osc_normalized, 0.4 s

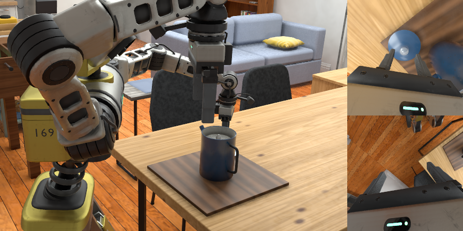R 268 -301 1242, 0 0 -100, 0 100 0, 110. L 486 442 856, 0 0 -100, -32 -95 0, 54. Base. Camera 146 -1031 1507, 9 93 -36, 100 -8 2

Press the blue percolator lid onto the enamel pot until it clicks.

[0.000, 0.000, 0.000, 0.000, 0.000, 0.000, -1.00, -0.033, 0.018, -0.085, 0.000, 0.000, 0.000, 0.02, 0.000, 0.000, 0.000]
